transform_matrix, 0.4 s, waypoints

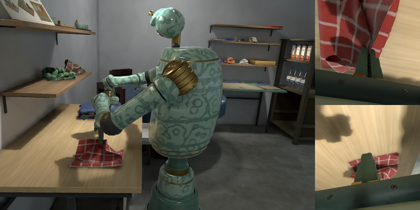R 395 -273 946, 2 35 -94, -100 0 -2, 0. L 393 -64 884, 1 0 -100, 1 -100 0, 3. Base. Camera 159 1086 1397, -4 -96 -26, -100 3 5
right matrix: 0.002 -1.000 0.016 0.395 -0.937 0.003 0.349 -0.273 -0.349 -0.016 -0.937 0.946; gripper: 0.000
left matrix: 1.000 0.007 0.006 0.393 0.007 -1.000 -0.003 -0.064 0.006 0.003 -1.000 0.884; gripper: 0.003
base: 0.000 0.000 0.000

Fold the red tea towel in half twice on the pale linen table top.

right matrix: 0.002 -1.000 0.016 0.395 -0.937 0.003 0.349 -0.273 -0.349 -0.016 -0.937 0.945
left matrix: 1.000 0.009 0.004 0.393 0.009 -1.000 -0.009 -0.064 0.004 0.009 -1.000 0.884; gripper: 0.006
